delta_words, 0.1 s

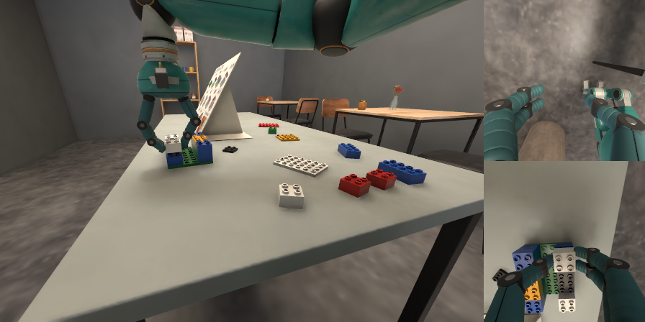R -144 95 369, 0 100 -1, -93 0 -36, 26, tips 0 -22 145, 12 22 146, -12 21 146. L -458 -47 -34, 0 100 0, 91 0 42, 60, tips 0 39 145, 12 -38 147, -12 -38 147. Base. Camera 148, 0 35 94, 100 0 0

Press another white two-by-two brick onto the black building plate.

R down 6 away 1 tipaway 0 close 15t500517494i500487496m500486495 L right 0t500500500i500499500m500499500 B500500500
